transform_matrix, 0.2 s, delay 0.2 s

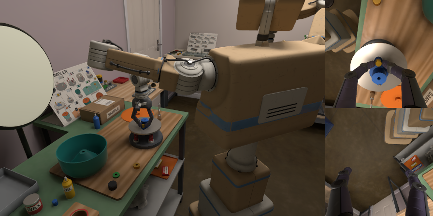R 317 -350 1156, 0 0 -100, 0 100 0, 126, tips 0 -74 146, 0 74 147. L 305 358 978, 0 0 -100, 46 89 1, 15, tips 0 16 146, 0 -16 146. Base. Camera -538 578 1495, 84 -32 -45, -36 -93 -1
right matrix: -1.000 0.001 -0.002 0.317 0.001 1.000 0.001 -0.350 0.002 0.000 -1.000 1.156; gripper: 0.126; thumb: 0.000 -0.074 0.146; index: 0.000 0.074 0.147
left matrix: -0.888 0.461 0.003 0.305 0.461 0.888 0.005 0.358 0.000 0.006 -1.000 0.978; gripper: 0.015; thumb: 0.000 0.016 0.146; index: 0.000 -0.016 0.146
base: 0.000 0.000 0.000

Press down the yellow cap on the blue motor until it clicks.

right matrix: -1.000 0.001 -0.002 0.317 0.001 1.000 0.002 -0.350 0.002 0.002 -1.000 1.156
left matrix: -0.888 0.460 0.003 0.302 0.460 0.888 0.004 0.357 -0.001 0.005 -1.000 0.994; gripper: 0.017; thumb: 0.000 0.017 0.146
